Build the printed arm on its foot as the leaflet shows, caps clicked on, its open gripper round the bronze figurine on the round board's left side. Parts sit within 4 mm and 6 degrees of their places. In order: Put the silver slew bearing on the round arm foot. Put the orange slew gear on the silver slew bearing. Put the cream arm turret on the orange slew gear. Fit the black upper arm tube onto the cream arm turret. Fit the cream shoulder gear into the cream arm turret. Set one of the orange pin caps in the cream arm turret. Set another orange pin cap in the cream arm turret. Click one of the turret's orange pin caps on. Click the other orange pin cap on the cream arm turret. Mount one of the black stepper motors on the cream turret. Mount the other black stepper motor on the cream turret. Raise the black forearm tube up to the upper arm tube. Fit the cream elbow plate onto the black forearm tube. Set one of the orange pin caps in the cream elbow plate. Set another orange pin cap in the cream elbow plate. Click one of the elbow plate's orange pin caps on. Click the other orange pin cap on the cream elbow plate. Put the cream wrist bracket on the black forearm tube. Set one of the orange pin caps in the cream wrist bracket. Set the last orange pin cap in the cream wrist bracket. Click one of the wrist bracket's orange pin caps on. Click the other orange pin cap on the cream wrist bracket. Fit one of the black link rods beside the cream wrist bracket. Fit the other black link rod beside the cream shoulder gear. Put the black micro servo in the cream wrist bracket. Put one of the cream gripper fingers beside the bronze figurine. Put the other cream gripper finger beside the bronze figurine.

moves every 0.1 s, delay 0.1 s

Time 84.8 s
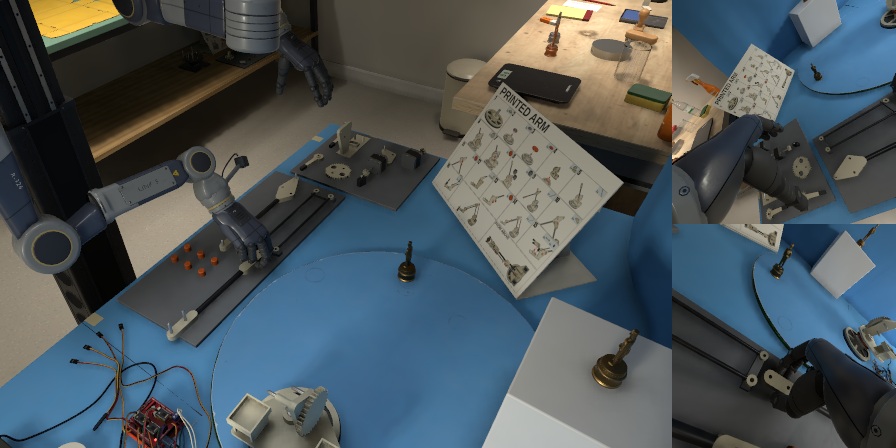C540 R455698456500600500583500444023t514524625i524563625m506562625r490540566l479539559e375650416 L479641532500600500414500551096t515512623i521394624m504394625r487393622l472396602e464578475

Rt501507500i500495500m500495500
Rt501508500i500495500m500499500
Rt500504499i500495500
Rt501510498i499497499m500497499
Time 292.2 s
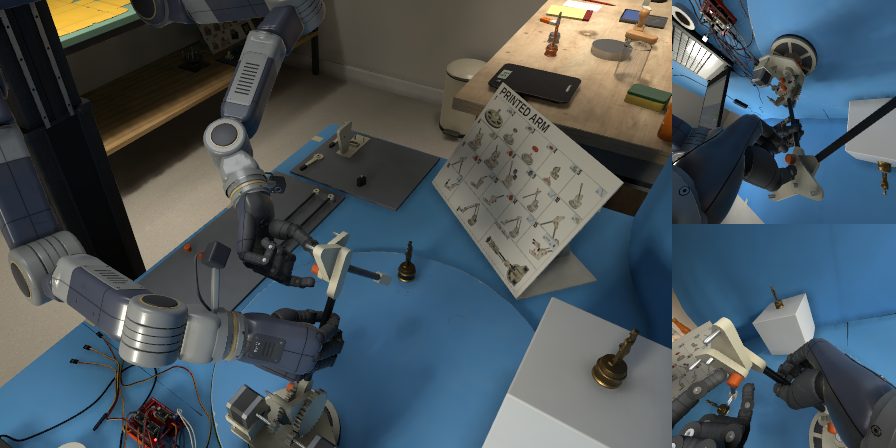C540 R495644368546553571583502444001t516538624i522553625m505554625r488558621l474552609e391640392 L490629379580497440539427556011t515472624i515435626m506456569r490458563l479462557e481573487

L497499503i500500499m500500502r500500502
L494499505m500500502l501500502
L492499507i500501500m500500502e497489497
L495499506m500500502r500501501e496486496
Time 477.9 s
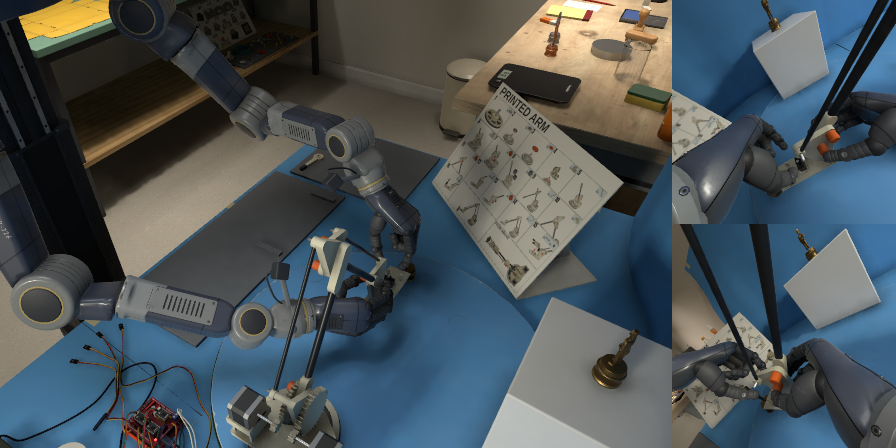C540 R516674414552519583585498447028t515526624i521569625m504569625r487564621l472566610e391647387 L525672427494598483415504553018t515476624i515430626m507456574r490460566l478461559e456639508

Lt499521502i499477501
Lt500530499i500470498
Lt501527497i501475496
Li501486497
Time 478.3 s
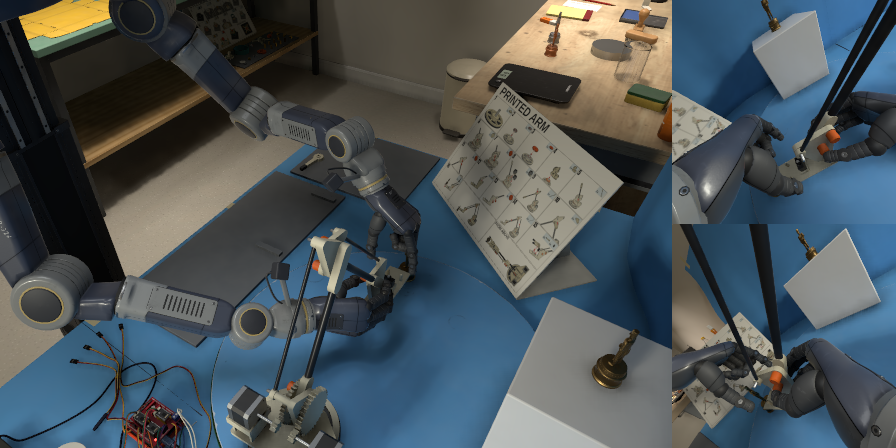C540 R516674414552519583585498447028t515526624i521569625m504569625r487564621l472566610e391647387 L525672427494598483415504553061t515504625i515400625m507456574r490460566l478461559e456639508

Lt500508498
hold
hold
L496499505500497500500t500487502i500508502
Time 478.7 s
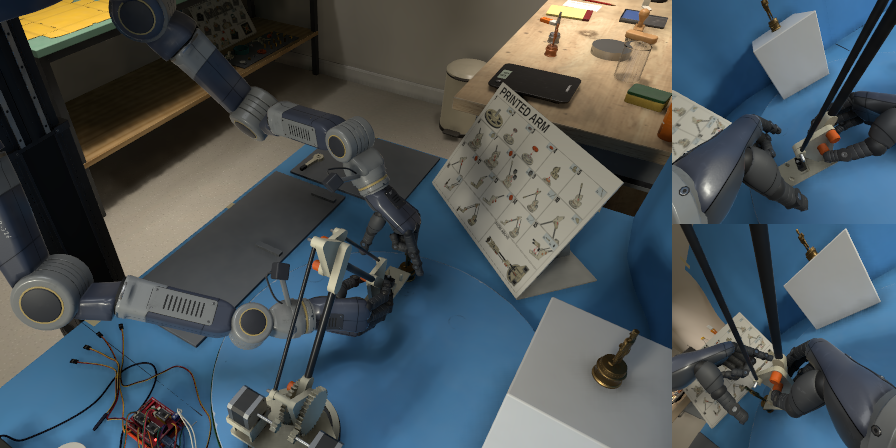C540 R516674414552519583585498447028t515526624i521569625m504569625r487564621l472566610e391647387 L525672427494598483415504553071t515512623i515394624m507456574r490460566l478461559e456639508

L494500510500495500500t500484500i500511502
L491501518500491500500t500484497i500512501
L487502525501488501500t500489491i500512495
L484503532501485501500t501488484i500511491
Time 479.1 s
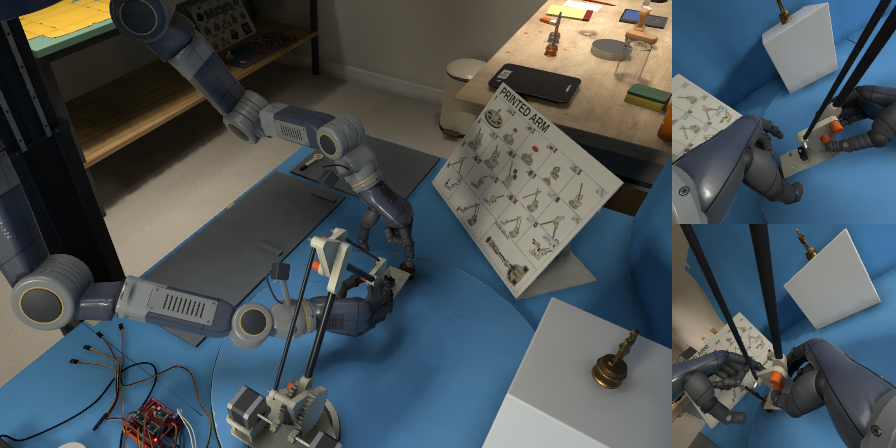C540 R516674414552519583585498447028t515526624i521569625m504569625r487564621l472566610e391647387 L522673435496598483409503541045t515493621i515409625m507456574r490460566l478461559e449644511

L483503536501483501500t501491486i501513482e470515508
L483503537501482502500t501488490i501510486e471513506
L485504536502481502500t501489496i501510491
L487504534502481502500t501489499i501510498
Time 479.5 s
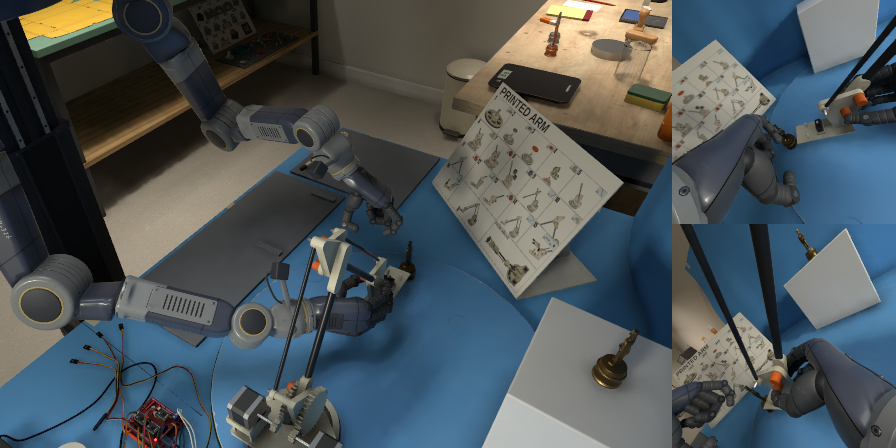C540 R516674414552519583585498447028t515526624i521569625m504569625r487564621l472566610e391647387 L515674451499599483401501515024t517479606i516424608m507456574r490460566l478461559e435651514

L489504534502482502500t500495500i500504500
L490504534502482502500t500498499i501505499m500500499r500500499l500500499
L490504533502481502500t499505500i500503500m500500501r500499500l501500500
L490503533502481501500t501500500i500505500r500499500
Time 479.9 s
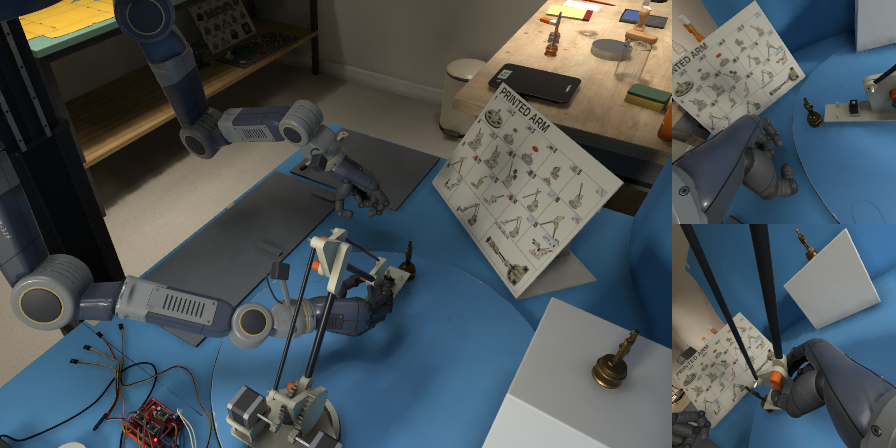C540 R516674414552519583585498447028t515526624i521569625m504569625r487564621l472566610e391647387 L511676466500599485401498486016t517475606i517432607m507456573r490460566l478461559e423654512

L490503532501482501500t500498501i500503501r500500501
L490504533501482502500
L490504533502482502500t500496500
L491503533502481502500t501492497i502509497m500500498r500500498l500500499
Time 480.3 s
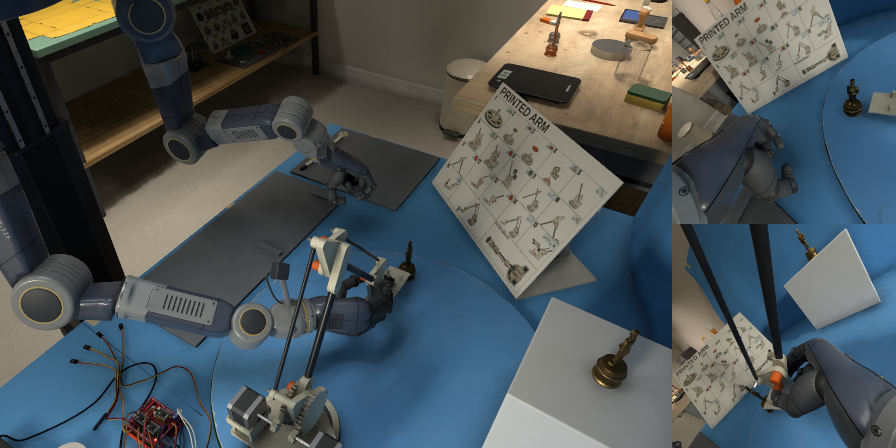C540 R516674414552519583585498447028t515526624i521569625m504569625r487564621l472566610e391647387 L506678482502599488410497456012t517472607i517435608m507456575r490460566l479461559e415655509

L491503532501481502500t500498500i500501500m499500500r500500499l499500500
L490503532501482501500t501496498i501505498m500500499r500500499l500500499
L490503533502482501500t500503501i499496501m500500501r500500501l500500501
L490503533502482502500
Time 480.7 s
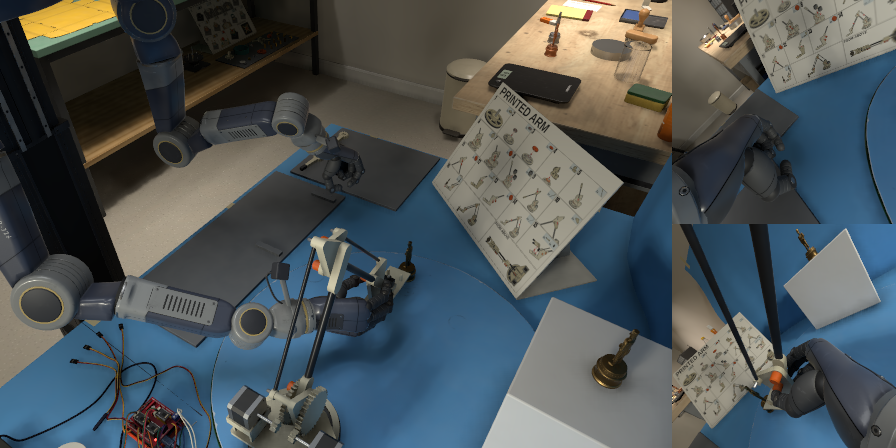C540 R516674414552519583585498447028t515526624i521569625m504569625r487564621l472566610e391647387 L503680495504599490424496435006t518468605i518439606m506456574r490460565l479461559e411656507

L491503533501482502500
L491504533501481502500
L491504532502481501500
L491503532502482501500
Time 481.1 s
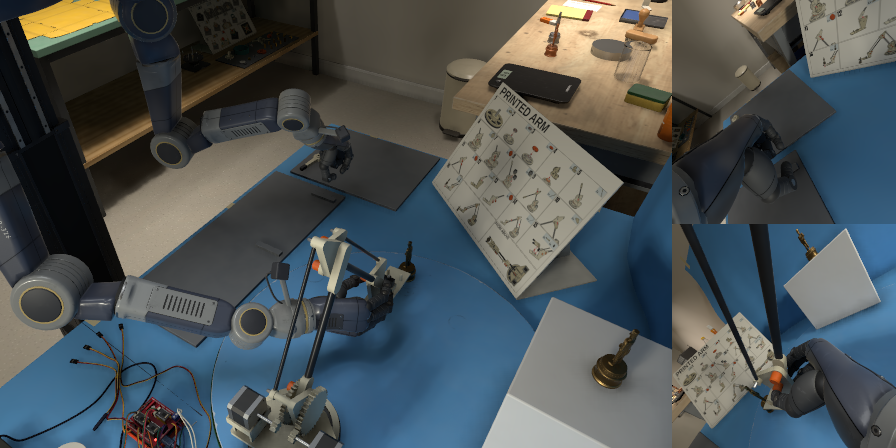C540 R516674414552519583585498447028t515526624i521569625m504569625r487564621l472566610e391647387 L500681510504600492446496416010t518471606i518436607m506456574r490460566l479461560e410656506

L490503532501482502500
L490503533501482502500
L490503533501481501500
L491503533502481501500
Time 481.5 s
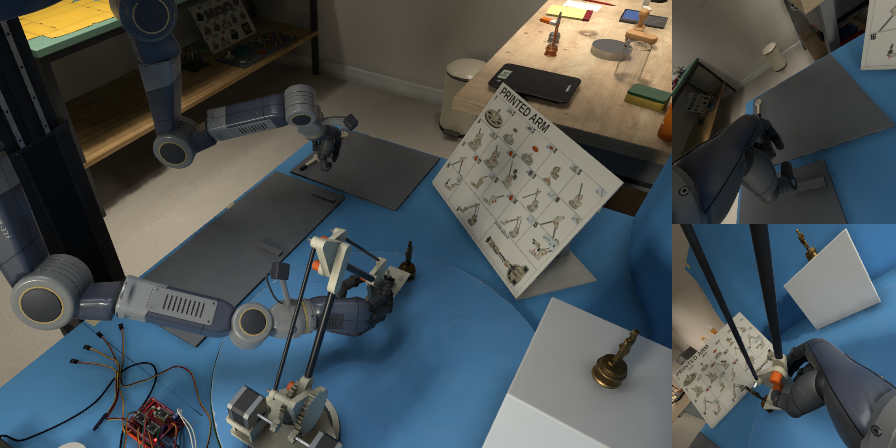C540 R516674414552519583585498447028t515526624i521569625m504569625r487564621l472566610e391647387 L496683525503600495472496404010t518471606i518436607m506456574r490460566l479461560e411656507

L491503532502482502500
L490503532501482502500
L490503533501482501500e510498511
L491503533501482501500e511498512
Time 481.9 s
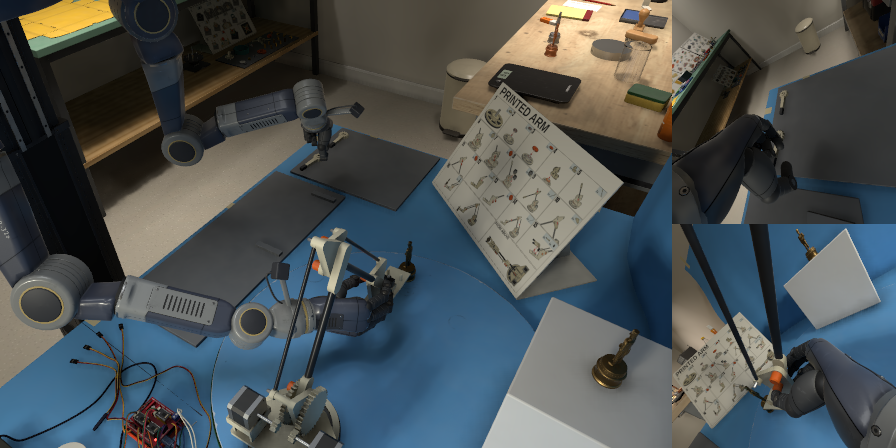C540 R516674414552519583585498447028t515526624i521569625m504569625r487564621l472566610e391647387 L491685541502600498504498400010t518471606i518436607m506456574r490460566l479461560e415655510

L490504532501482502500
L491505530501483502500
L492506528501484501500
L494508521501488501500
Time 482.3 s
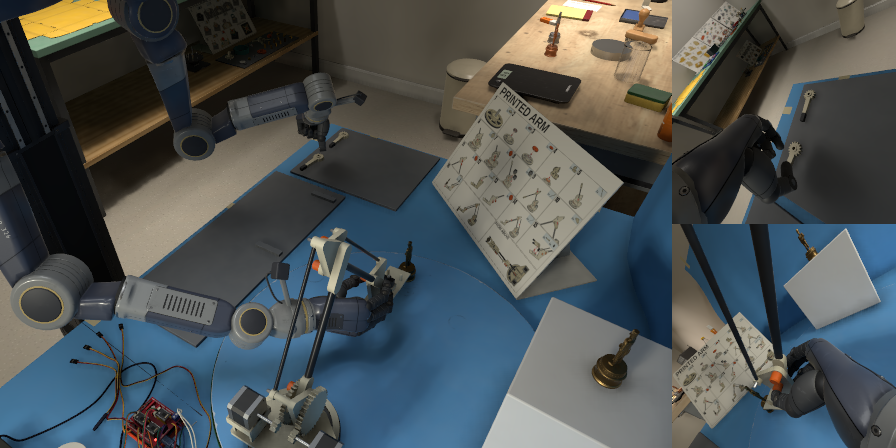C540 R516674414552519583585498447028t515526624i521569625m504569625r487564621l472566610e391647387 L489687553501600499526499404010t518471606i518436607m506456574r490460566l479461560e420654514

L495510515501491501500
Rt501515496 L497509508501495500500
L498507503
hold
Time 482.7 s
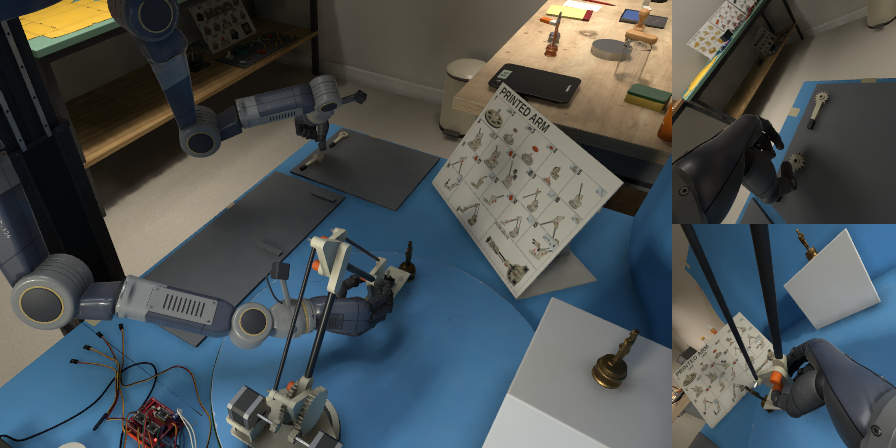C540 R516674414552519583585498447028t515526624i521569625m504569625r487564621l472566610e391647387 L487692558500600500534500406010t518471606i518436607m506456574r490460566l479461560e421654515

L499500499500500500500
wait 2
L499499500
hold
L499501500
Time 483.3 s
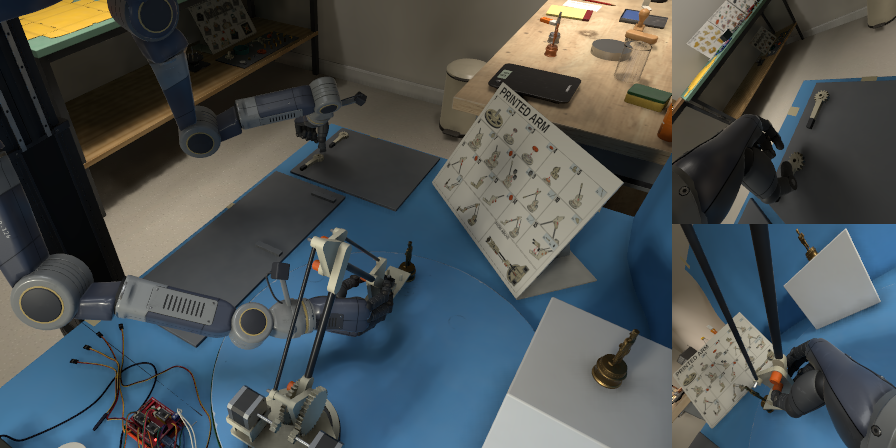C540 R516674414552519583585498447028t515526624i521569625m504569625r487564621l472566610e391647387 L487692558500600500534500406010t518471606i518436607m506456574r490460566l479461560e421654515

L499504500
L498509499
L498513499
L498514499
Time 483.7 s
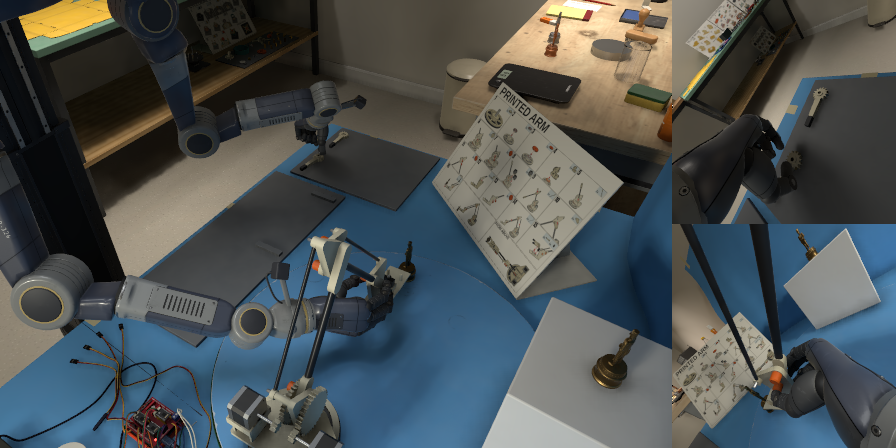C540 R516674414552519583585498447028t515526624i521569625m504569625r487564621l472566610e391647387 L487696557500600500534500406010t518471606i518436607m506456574r490460566l479461560e420654514

L498512499
L499509500
L499506500
hold
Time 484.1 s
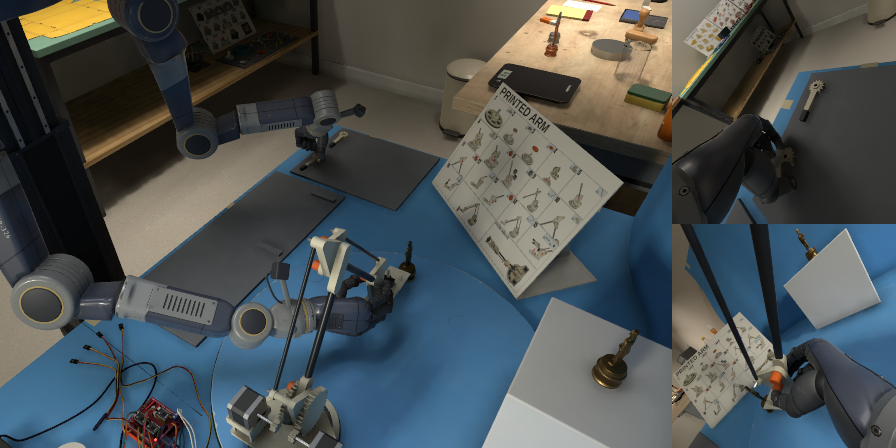C540 R516674414552519583585498447028t515526624i521569625m504569625r487564621l472566610e391647387 L487700557500600500534500406010t518471606i518436607m506456574r490460566l479461560e420654513

L499500499
Li500499501
L499500500
Rt502516496
Lt500495500i500504500
hold
Li500504500
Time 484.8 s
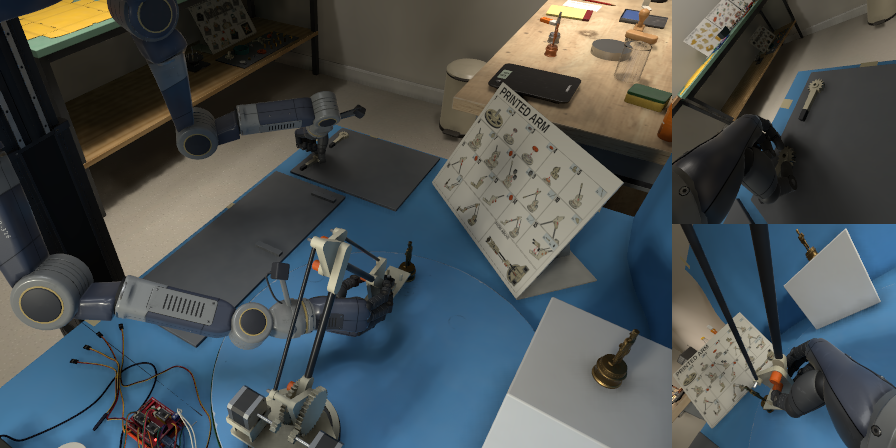C540 R516674414552519583585498447028t516526624i521569625m504569625r487564621l472566610e391647387 L487701557500600500534500406007t518469606i518437607m506456574r490460566l479461560e420654513

Lt500498500i500504501
Li500504501
Lt500498500i500504501
Rt501516496 Lt500497500i501505500
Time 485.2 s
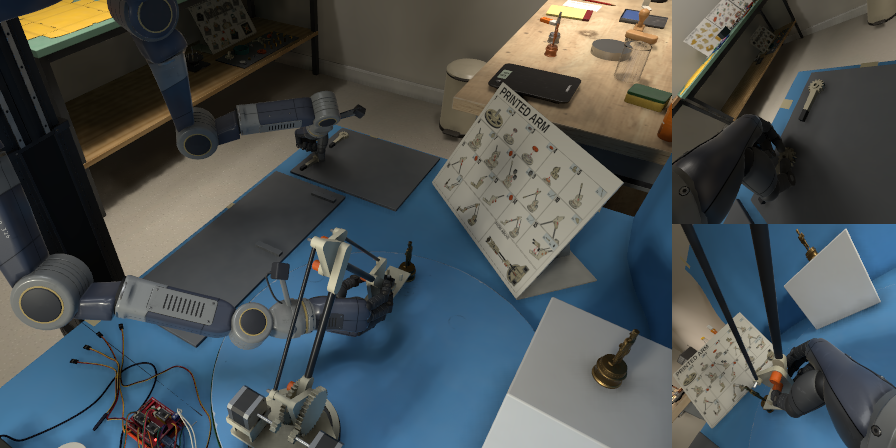C540 R516674414552519583585498447028t516526624i521569625m504569625r487564621l472566610e391647387 L487700558500600500534500406002t517466607i518442608m507456574r490460566l479461560e420654513

Lt500501500i500501500
L499501499500501500500t500498498i500503498m500500499r500500499l500500499
Lm500500497r500500497l501500497
L499500499t501496498i501504499
L499497499t501495498i501504499m500500497r500500497
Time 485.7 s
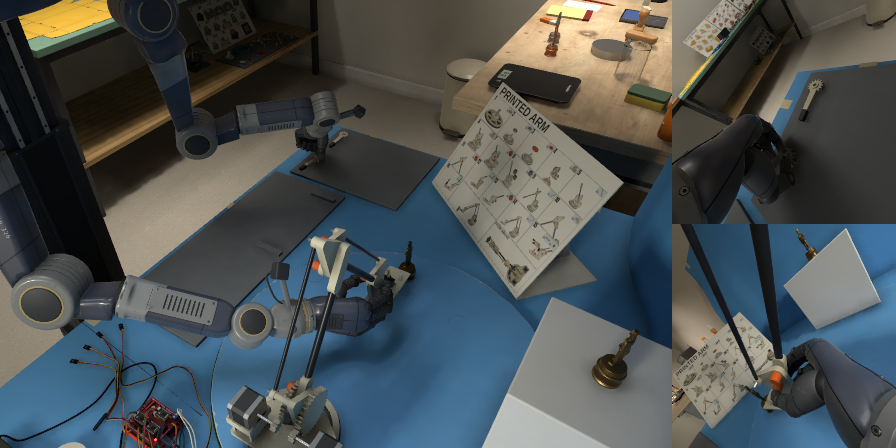C540 R516674414552519583585498447028t516526624i521569625m504569625r487564621l472566610e391647387 L487700557500600500534500406002t517466606i518443607m507456573r490460564l479461558e420654513

L499493500i501505498m500500497r500500497l500500498
L499487500t501493497i501506497m500500497l500500498
L500482497500502500500m500500497r500500497l501499498
L501480493500505500500m500500497r500500497l501499498
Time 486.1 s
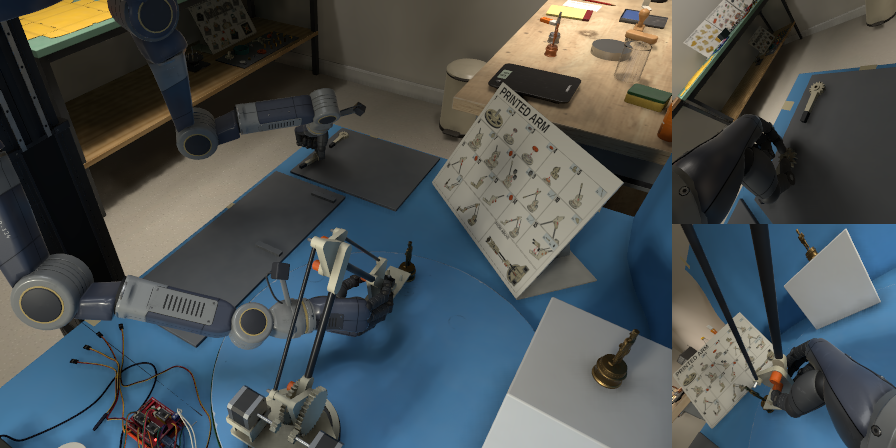C540 R516674414552519583585498447028t516526624i521569625m504569625r487564621l472566610e391647387 L487696557500600500533500405002t518466607i519443608m507456569r490460561l479461555e420654513

L503482487500508500500
L505486481500512499500m500500497r500499497l500500498
L506490476500515499500
Ri500490498 L507493473500517500500m500500497l500499498
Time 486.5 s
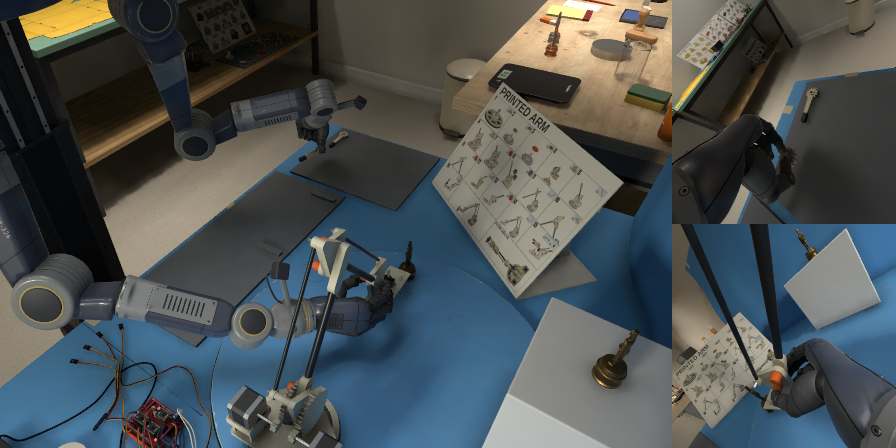C540 R516674414552519583585498447028t515526624i521569625m504569625r487564621l472566610e391647387 L489690550501600500519500402002t518466607i519443608m507456566r490460558l479460553e417655511

L508494472500518500500
L508494472500519499500m500499498r499499499l500499499
Rt501515496 L508494472500519499500
L508495472499519499500
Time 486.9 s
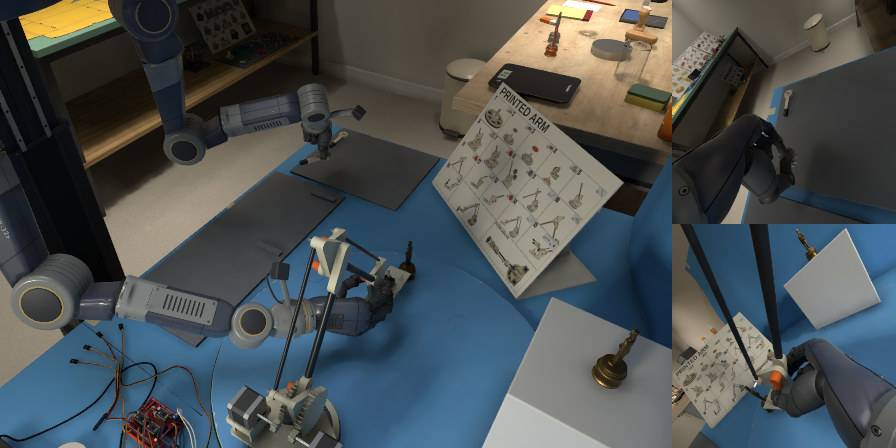C540 R516674414552519583585498447028t516526624i521569625m504569625r487564621l472566610e391647387 L493687538501600500491500400002t518466607i519443608m507456563r490459557l479459551e413655508

L508495472499519500500r500499499l500499499
L508494472500518500500
L508494472500518499500
L508495472499518499500
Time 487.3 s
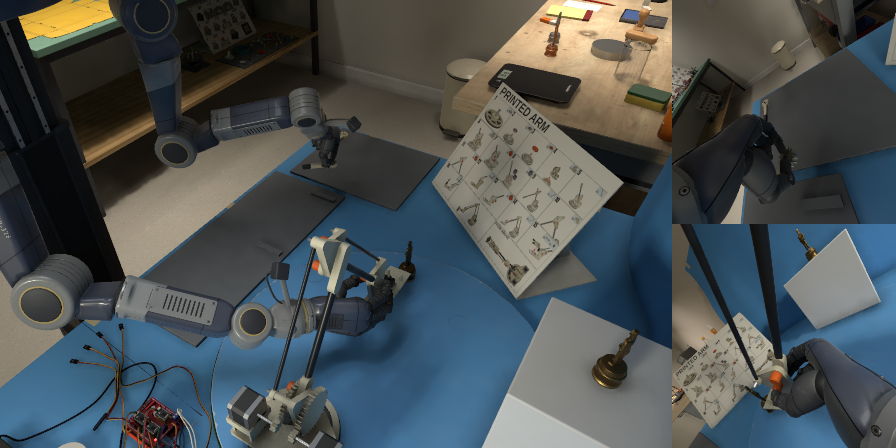C540 R516674414552519583585498447028t516526624i521569625m504569625r487564621l472566610e391647387 L497685526501600499463500407002t518466607i519443608m507455563r490458556l478458551e410656506

L508494472499518499500
L508494472500519499500
L508495472500519500500
L508495472499518500500
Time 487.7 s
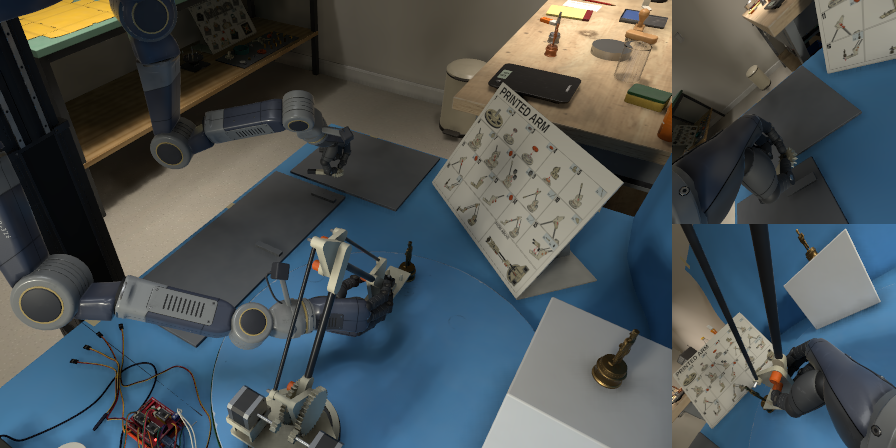C540 R516674414552519583585498447028t516526624i521569625m504569625r487564621l472566610e391647387 L501683513501600499438500422002t518466607i519443608m507455563r490458556l478458551e410656506

L508494472499518499500
L508494472500519499500
L508494472500519499500
L509494472499518499500
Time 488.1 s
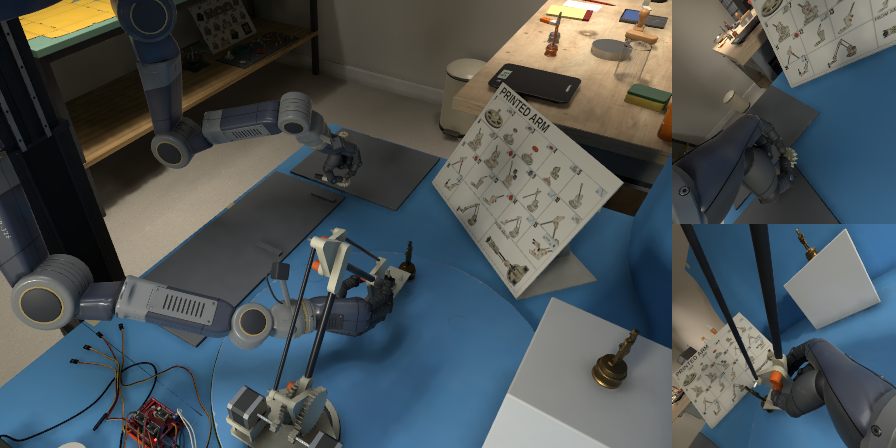C540 R516674414552519583585498447028t516526624i521569625m504569625r487564621l472566610e391647387 L505681500501600498418500443002t518466607i519443608m507455563r490458556l478458551e411656507

L508495472499518499500e511499509
L508495473500519500500e512499509
L508494474500519500500e514498507
L508494471499519499500e515498507
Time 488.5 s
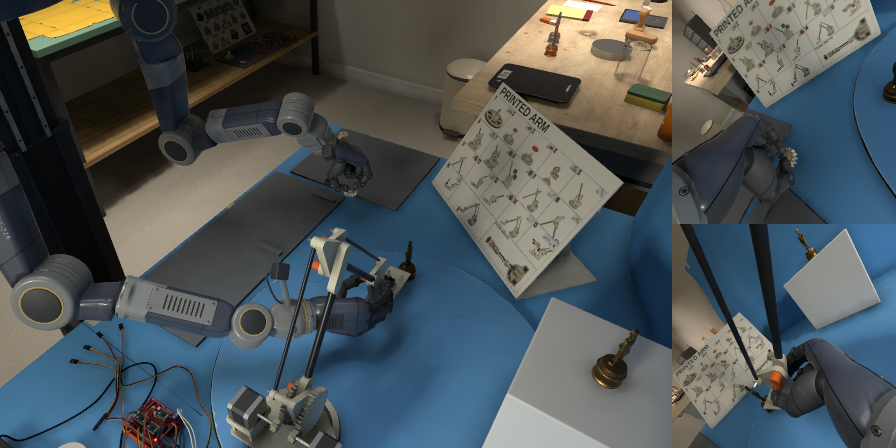C540 R516674414552519583585498447028t516526624i521569625m504569625r487564621l472566610e391647387 L509679488500600498405500468002t518466607i519443608m507455563r490458556l478458551e416655510

L508495472499518499500
L508495472499518499500
L508494472499518500500
L508494472499519500500
